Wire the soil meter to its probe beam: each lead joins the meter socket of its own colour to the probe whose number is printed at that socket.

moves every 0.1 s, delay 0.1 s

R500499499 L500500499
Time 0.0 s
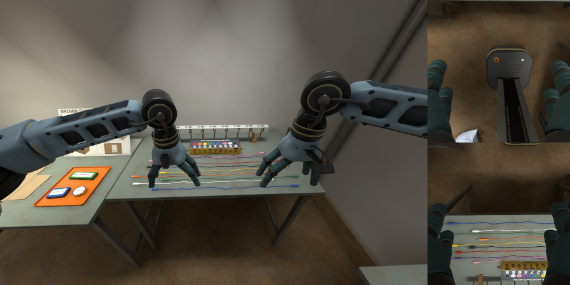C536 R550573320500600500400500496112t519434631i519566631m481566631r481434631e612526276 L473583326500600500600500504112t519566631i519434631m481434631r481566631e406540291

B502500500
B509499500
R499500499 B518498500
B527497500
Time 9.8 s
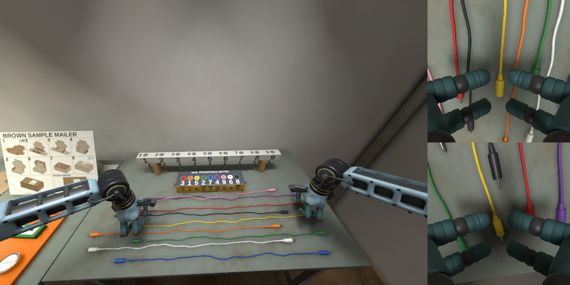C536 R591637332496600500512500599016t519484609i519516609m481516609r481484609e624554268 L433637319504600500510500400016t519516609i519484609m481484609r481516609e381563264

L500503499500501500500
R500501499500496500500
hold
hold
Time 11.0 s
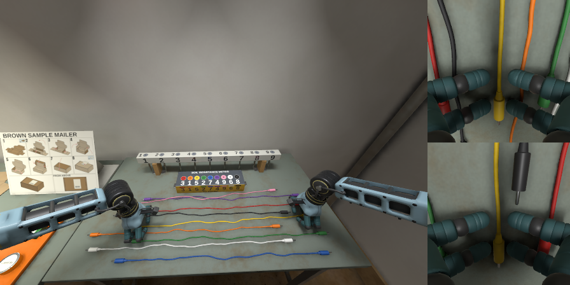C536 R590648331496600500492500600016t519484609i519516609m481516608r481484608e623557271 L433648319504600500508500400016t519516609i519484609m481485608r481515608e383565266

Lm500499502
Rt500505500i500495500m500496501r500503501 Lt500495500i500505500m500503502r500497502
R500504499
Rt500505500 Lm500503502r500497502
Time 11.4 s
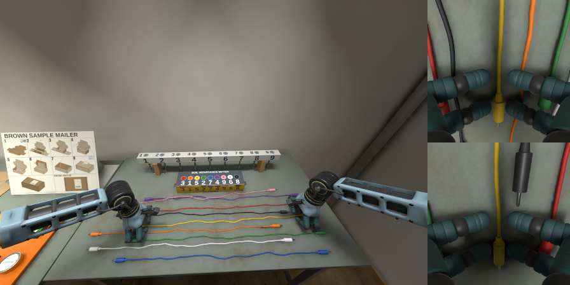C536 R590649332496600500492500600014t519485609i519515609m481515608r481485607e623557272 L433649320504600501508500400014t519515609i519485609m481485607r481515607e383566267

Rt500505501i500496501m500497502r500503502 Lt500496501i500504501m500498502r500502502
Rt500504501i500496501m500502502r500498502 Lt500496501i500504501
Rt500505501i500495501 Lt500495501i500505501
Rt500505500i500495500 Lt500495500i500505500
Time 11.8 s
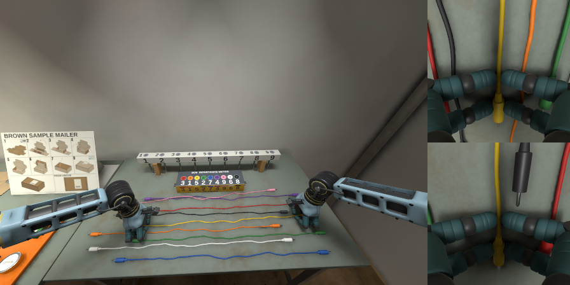C536 R590649332496600500492500600002t519492609i519510609m481512608r481487608e623557272 L433649320504600501508500400002t519509609i519491609m481487607r481512607e383566267

Rt500505500i500495500 Lt500495500
Rt500502499i500497498m500499500r500501500 Lt500499499i500502499m500501501r500499501
Rt500505496i500492494m500493497r500507497 Lt500496496i500508494m500506497r500494497
Rt500508493i500487490m500488493r500512493 Lt500493493i500513490m500511493r500489493
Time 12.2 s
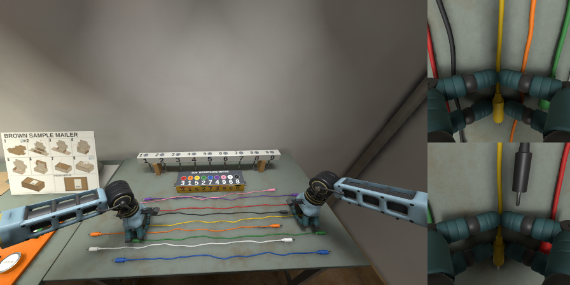C536 R590649332496600500492500600000t519495610i519508610m481513608r481487608e623557272 L433649320505600501508500400000t519506609i519492609m481487607r481513607e383566267

Rt500509492i500486488m500487491r500513491 Lt500491493i500514489m500512492r500488492
R500500498t500508493i500486489m500488492r500512492 L500500498t500492494i500513490m500511493r500489493
R500493498 L500493498i500512491
R500484498 L500485499
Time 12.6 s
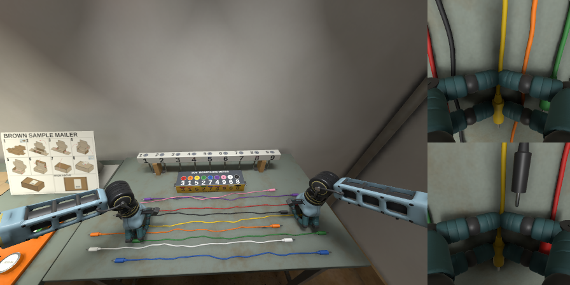C536 R590649331496600500492500600000t519496608i519507608m481511607r481489606e623557272 L433649319504600500508500400000t519505608i519494607m481489606r481510606e383566266

R499476499 L501476499
R499472498 L501472498
R498473498 L502473499
R498479499 L502479499
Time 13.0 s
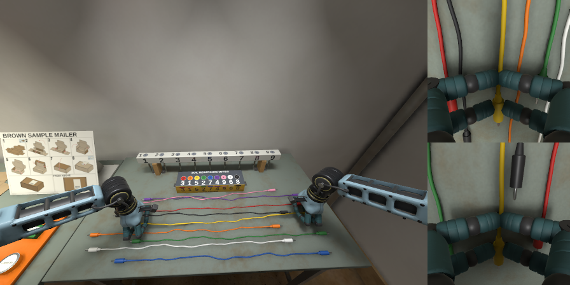C536 R590643331496600500492500600000t519496608i519507608m481511607r481489607e624556269 L433643319505600500508500400000t519506608i519494608m481489607r481510607e382564264

R498488500
R499495500
hold
hold
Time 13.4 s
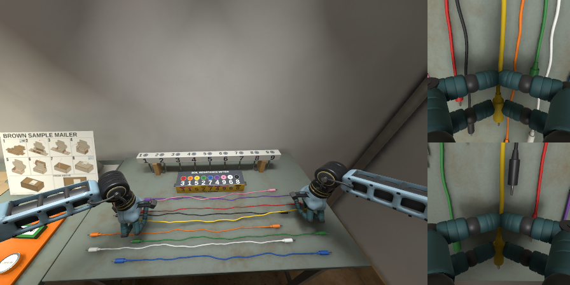C536 R589637331496600500492500600000t519496608i519507608m481511607r481489607e625555267 L433637319505600500508500400000t519506608i519494608m481489607r481510607e381562264

R497486501500503505500 L500487501501496495500
R494472504500506510500 L500474504501493489500
R490455506500507513500 L499458506502491485500
R488445508500507515500 L499449507502491484500
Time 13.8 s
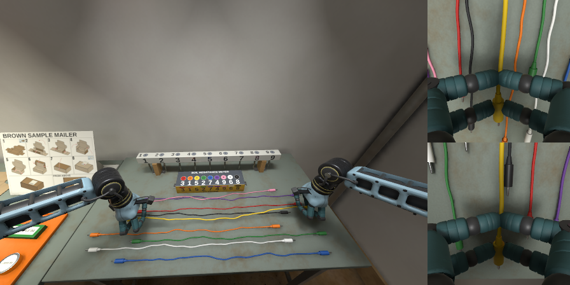C536 R588632332489599500497500600000t519496608i519507608m481511607r481489607e625554266 L434632320512599501513500401000t519506608i519494608m481489607r481510607e380561262

R486437510500507515500 L499443509503491483500
R485435512501507516500 L499440511503491483500
R484436517501507516500 L498442516504492483500
R482439524501507516500 L498445521504493483500
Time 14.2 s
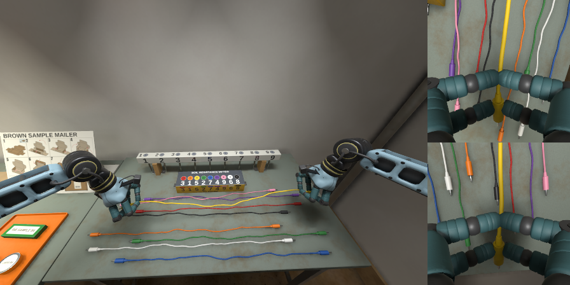C536 R582608336470595503506499600000t519496608i519507608m481511607r481489607e626552263 L434611324532594508524500403000t519506608i519494608m481489607r481510607e377557254

R481444534501507516500e490484522 L497452529505493482500
R480451542502507516500 L497459535505493482500
R479458549503507516500 L496467541506493482500
R479465553503507516500 L496473545506494483500
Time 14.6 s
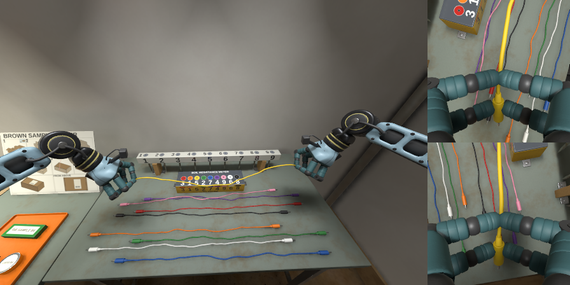C536 R575591350453588507514500599000t519496608i519507608m481511607r481489607e622547272 L433596335550585517532500405000t519506608i519494608m481489607r481510607e378556255

R479471557504508516500 L496480548507494483500e507500522
R479477559504508515500 L497485549507494483500
R478481560505509515500 L498490550508493483500
R476483560505509515500 L500492549508493483500
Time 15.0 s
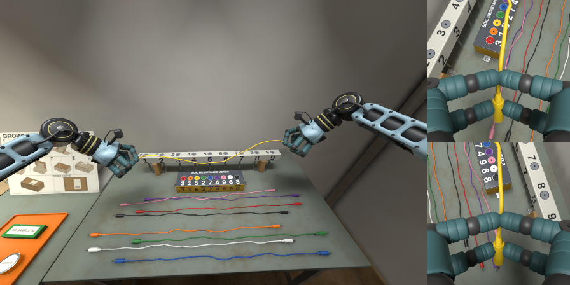C536 R568582369439578514523500597000t519496608i519507608m481511607r481489607e612545286 L432589352564572526538499408000t519506608i519494608m481489607r481510607e381556263

R472485557506509515500 L504494546508493483500
R466486553506509514500 L510494543509493484500
R459487547506509514500 L518495536509493484500
R452487540506510514500 L526495529509492484500
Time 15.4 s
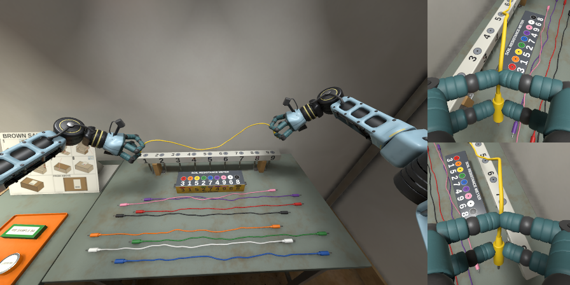C536 R557576388428565524532500595000t519496608i519507608m481511607r481489607e598547298 L435587368574556538545500411000t519506608i519494608m481489607r481510607e385560270

R446487530507510514500 L534495520509491485500
R442488521507510513500e488505506 L541496512510491485500
R439490511507510513500e499504501 L547496503510490486500e499512497
R437491503507510513500e504504498 L551498496510490486500e498511495
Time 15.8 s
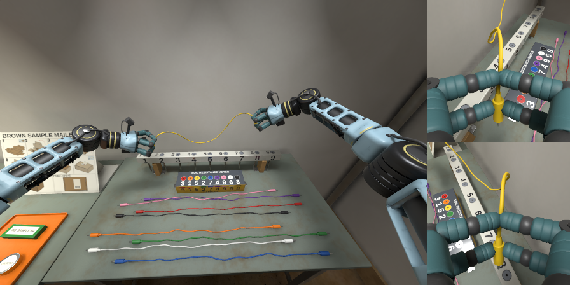C536 R540572397423553535541499591000t519496608i519507608m481511607r481489607e593548301 L446585374578540549553500415000t519506608i519494608m481489607r481510607e386563272

R437493496508511513500e507505497 L553499491510489487500
R436496492508511513500e504504498 L554502487510488488500
R436500490508511512500 L555506485509487489500
R438506489509511512500 L554510483509486490500
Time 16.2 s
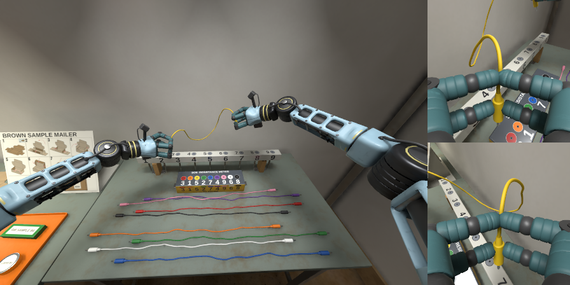C536 R516569397422537550554499584000t519496608i519507608m481511607r481489607e594549301 L465585372574520564565501424000t519506608i519494608m481489607r481510607e386567271

R442517488509511511500 L550521483508485491500
R449529488509511511500 L544531483508484493500
R465543489509511511500 L531545485507483494500
R479553491509511510500 L518554489506482496500
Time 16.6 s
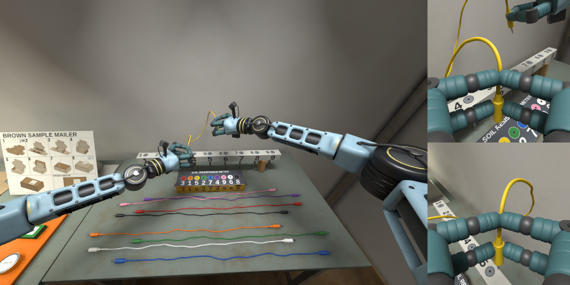C536 R498577394425521563564498577000t519496608i519507608m481511607r481489607e590552303 L480594368562508578578501438000t519506608i519494608m481489607r481510607e391570276

R490556495509511510500 L509556496505481497500
R494551499510512509500 L506552503505481497500
R496539503510512509500 L506540510504481498500
R496527504509512508500 L505527513503482499500
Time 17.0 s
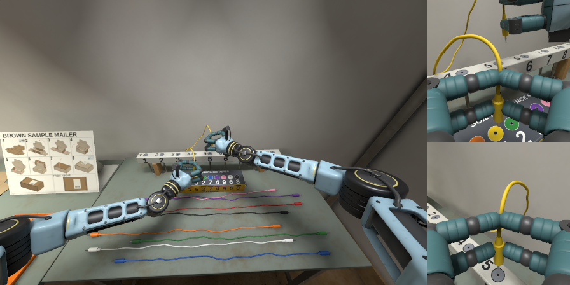C536 R495593394432508573573498568000t519496608i519507608m481511607r481489607e588567303 L482610368546501589589501454000t519506608i519494608m481489607r481510607e397580278

R497514503507509505500 L504514510502486500500
Re490515498
hold
hold
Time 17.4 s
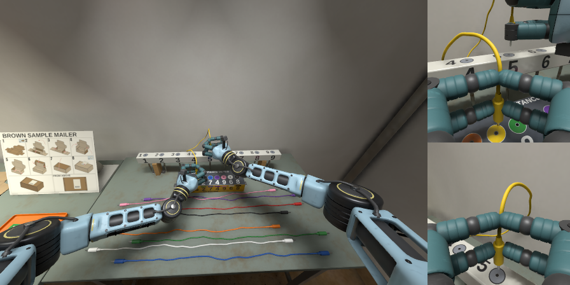C536 R494598395439499579579498561000t519496608i519507608m481511607r481489607e583578301 L483616371533499594594502467000t519506608i519494608m481489607r481510607e405587281

hold
hold
R500503499 L499503500
R499506498500500501500 L498507500501500499500
R499509498 L498510499
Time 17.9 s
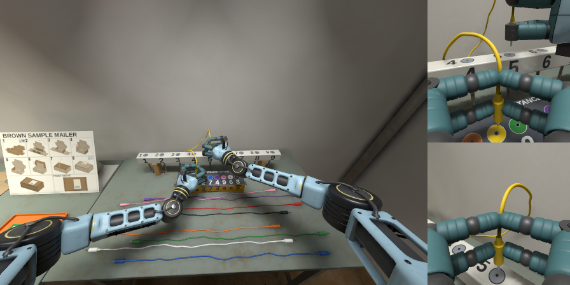C536 R494599396439499579579498561000t519496608i519507608m481511607r481489607e582580301 L483616372533499595595502467000t519506608i519494608m481489607r481510607e405588282

R499509498 L499510499
R499509499 L499509499501500500500
R500507499 L499508500
R500505499 L500506500
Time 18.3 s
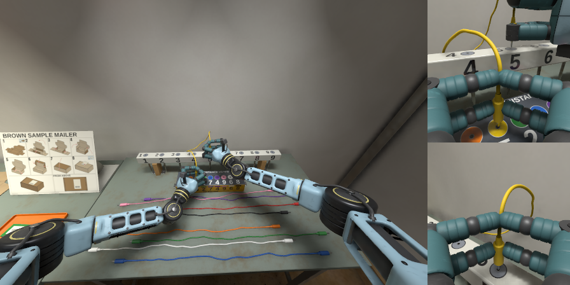C536 R494602396439498579579499561000t519496608i519507608m481511607r481489607e581582301 L483620372533498595595501467000t519506608i519494608m481489607r481510607e406590281

hold
L500501499
hold
hold
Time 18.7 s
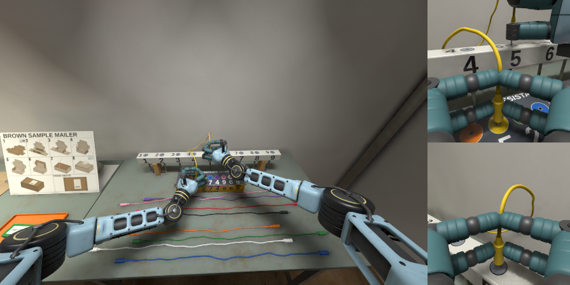C536 R494603396439498579579499561000t519496608i519507608m481511607r481489607e580582301 L483621372533497595595501467000t519506608i519494608m481489607r481510607e407590282

hold
R500503499t500510492i500484486m500485488r500515488 L500503499t500490492i500515487m500514489r500486489
R500507499t500510491i500483485m500485487 L500507499t500489491i500516486m500515488r500485488
R500510499r500515487 L500510500
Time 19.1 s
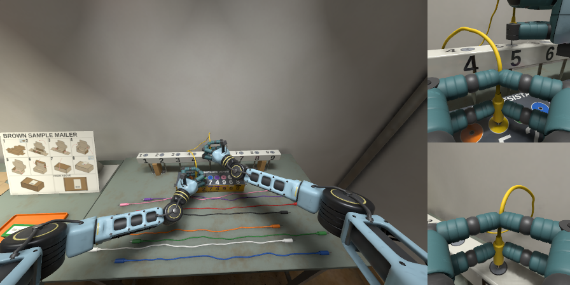C536 R494603396439498579579499561000t519496608i519507608m481510607r481489607e580583301 L482621372533497595595501467000t519505608i519494608m481489607r481510607e407590282

R500512500t500510491m500485487 L500511501
R500512500r500515487 L500512501
R500514501 L500514501
R500514501 L500511502
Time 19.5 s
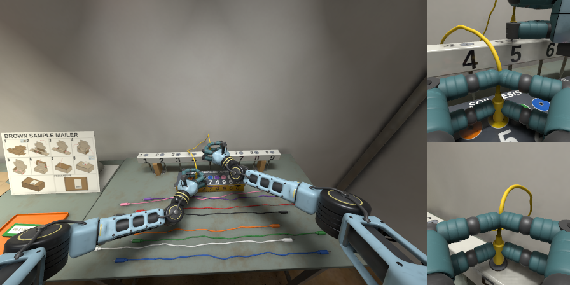C536 R494605397439498579579498561000t519496608i519507608m481510607r481489607e579584302 L482624373533497595595501467000t519505608i519494608m481489606r481510607e408592283

hold
hold
hold
R500504500t500510492i500484486m500486489r500514489 L500505500
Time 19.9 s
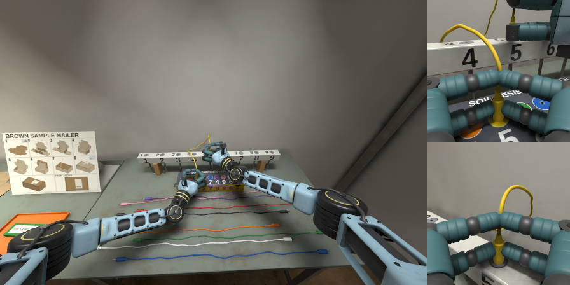C536 R494606398439498579579498561000t519496608i519507608m481510607r481490607e578585303 L483624374532497595595502468000t519505608i519494608m481489607r481510606e409592284

R500500499t500505495i500489490m500490492r500510492 L500500499t500494494i500510490m500511492r500490492
R500498498t500496499i500500497m500499498r500502498 L500499499t500503499i500499498m500502499r500498499
R501498497t500489502i500508501m500505502r500495502 L499499498t500510501i500491501m500496502r500505502
R503498495501500501500t500489502i500510501m500506502r500495502 L499499495t500511502i500489502m500495503r500506503
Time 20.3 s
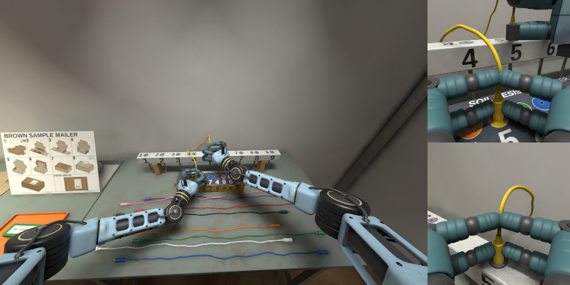C536 R494606396439499579579499561000t519495607i519507608m481511607r481489607e579584301 L483623373533498595595501467000t519506607i519494607m481489607r481511607e408591282

R505498492500499500500t500490502i500510501m500506502r500495502 L498498492501501500500t500510502i500489502m500495502r500506502
R510496485497496498500t500496500i500505500m500503501 L495496483499507500500t500504500i500495501
R515494477493492495500t500499500i500501500r500499500 L493492474497514501500t500501500m500499500r500501500
R518484471491488492500t500501500 L491479470495519503500t500499500i500501500
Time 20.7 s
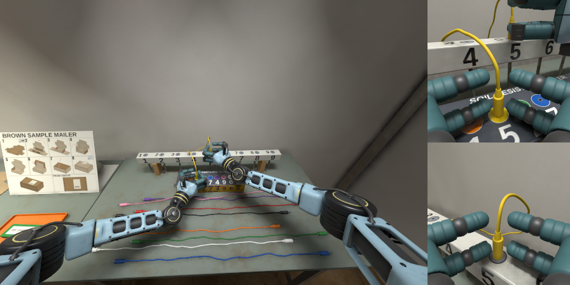C536 R496606394438500579579499562017t519483609i519517609m481517609r481484609e583583299 L482623369535498594594501465018t519518609i519483609m481484609r481517609e405590280

R519474469490487490500 L492464471493521504500t500499500
R518466470490486490500 L493450477492521505500
R518463472490486489500 L495443481492521505500
R524467468490487489500 L492445479492521506500
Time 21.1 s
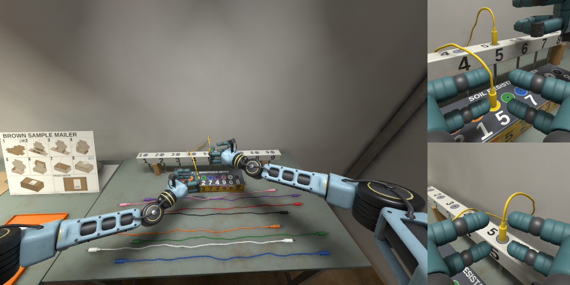C536 R502600384429514569570499572016t519484609i519516609m481517609r481484609e596570298 L480614360554507584584501446016t519517609i519484609m481484609r481517609e392580274

R532474462490487488500 L488454474491521508500
R539484456490487488500 L483467468491520509500
R542492453490487488500 L481478465491519510500
R544499452491487487500 L479487463491519510500
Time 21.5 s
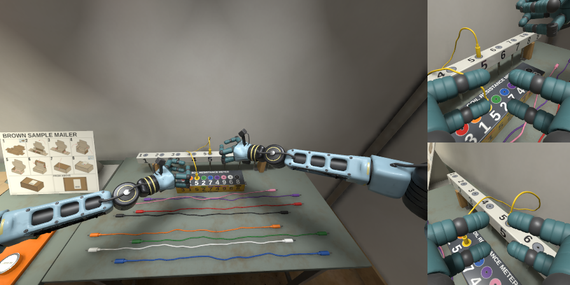C536 R511591372423531556558499581016t519484609i519516609m481517609r481484609e608552291 L476599352571520568569501428016t519517609i519484609m481484609r481517609e383565266

R544503453491487486500 L478494463491519511500
R544506453492487486500 L478498463492518512500
R544509453492488485500e523498462 L477501464492517514500
R544510452492488485500e521500461 L477504463492517515500
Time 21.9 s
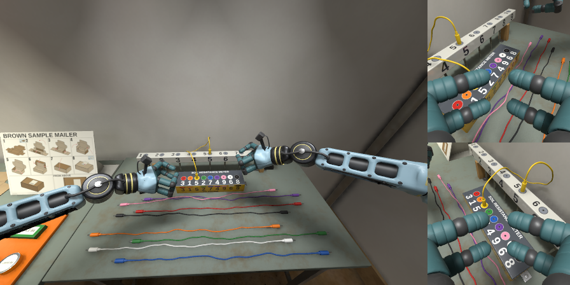C536 R528592355422549539544499590016t519484609i519516609m481517609r481484609e621548275 L468596338580537547550501414016t519516609i519484609m481484609r481517609e377559253

R544511452493489484500e517503463 L477506463492516516500
R544513452493489484500 L476508462493516516500
R545514453493489484500 L476509463494515517500
R545515453494490483500 L476510463494515518500
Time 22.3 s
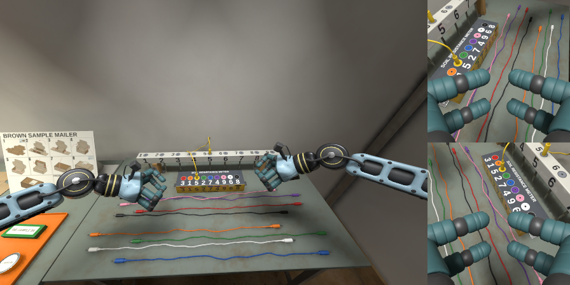C536 R543596339428565526533499594016t519484609i519516609m481517609r481484609e627550261 L460599326579555529534500406016t519516609i519484609m481484609r481517609e376557245

R545516454494490482500 L476511463495514518500
R545518454495491482500 L475513463495513519500
R546519455495491482500 L474515463496513519500
R546521455495492482500 L474518463496512520500
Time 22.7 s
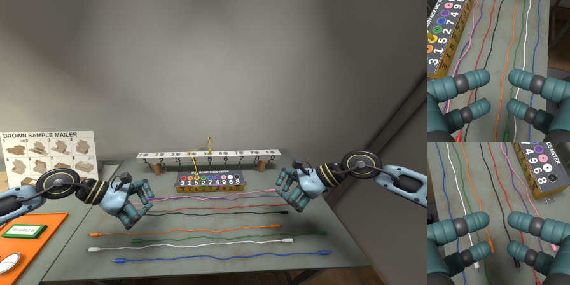C536 R559602323440579515522499598016t519484609i519516609m481517609r481484609e630557247 L452603313569571514519501402016t519516609i519484609m481484609r481517609e375556239

R545524456495492481500 L474520464497511521500
R544529457496492481500e497519463 L474525466498510522500
R543534460496492481500e495518467 L474530468498508522500
R539542466497492481500e495513473 L475540472498507522500
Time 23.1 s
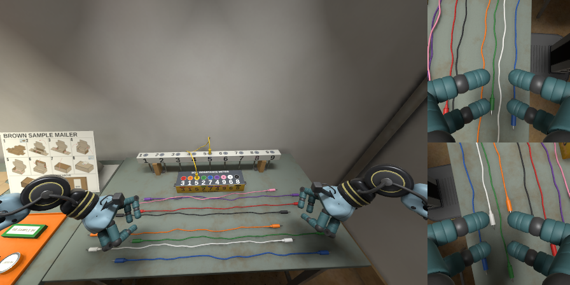C536 R574611309456590507513499599016t519484609i519516609m481517609r481484609e629564234 L443611301551586504507501400016t519516609i519484609m481484609r481517609e375556234

R533549474497493480500 L477548478499506523500
R526553482498493480500 L480553485499504523500
R519552489498493480500e504485513 L484551491500502523500
R514544493499492481500e505482521 L488544494500498523500
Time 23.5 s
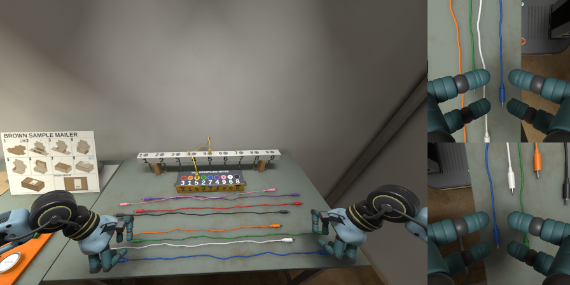C536 R585628301476597501504500600016t519484609i519516609m481517609r481484609e629564231 L435628294527596500500500400016t519516609i519484609m481484609r481517609e375557237

R509535495500492482500 L491535496500496521500
R505521497 L495521498500496515500
hold
R501502499500499498500
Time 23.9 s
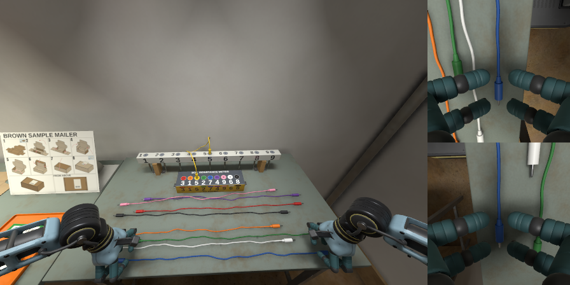C536 R589639299493600500497500600016t519484609i519516609m481517609r481484609e630560237 L432639293507600500504499400016t519516609i519484609m481484609r481517609e375559243

R500500499500500499500
R500499499
hold
hold
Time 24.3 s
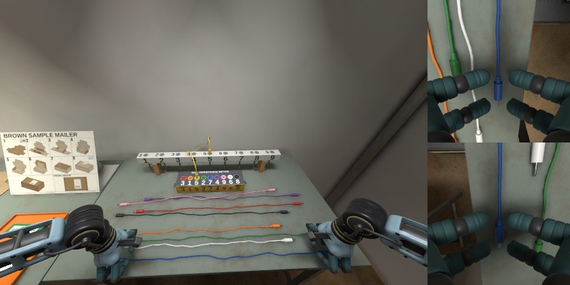C536 R589639299495600500496500600016t519484609i519516609m481517609r481484609e630560238 L431639293505600500504500400016t519516609i519484609m481484609r481517609e375560244

R501508499 L500508499501500500500
R501517500 L499516499
R500522500500500499500 L499522500
R500522500 L500522500
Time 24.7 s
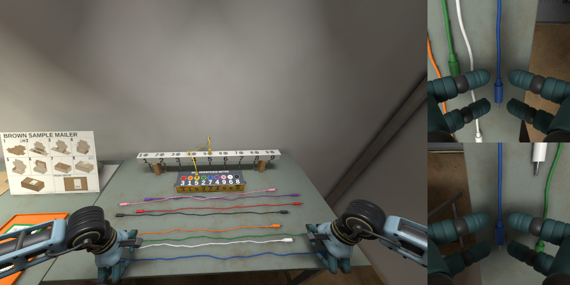C536 R589642299495600500496500600016t519484609i519516609m481517609r481484609e630560239 L431642293504600500504500400016t519516609i519484609m481484609r481517609e376560245

R500519499 L500520500
R500516499 L500517498
R500510499
R500506498m500500501 Lr500500501
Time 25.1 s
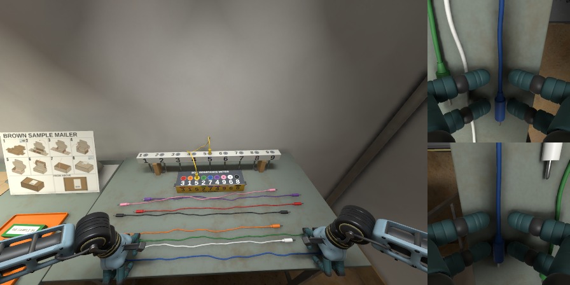C536 R589648300496600500496500600016t519484609i519516609m481516608r481484608e630559243 L431648293504600500504500400016t519516609i519484609m481484608r481516608e376562247

Rt500505500i500495500m500496501r500504501 L500506499t500495501i500505501m500503502r500497502
Rr500503502 Lt500496501i500505501
Rr500503502 Lt500496501m500503502r500497502
Rt500504501i500496501m500502502 Lt500496501i500504501m500503502r500497502
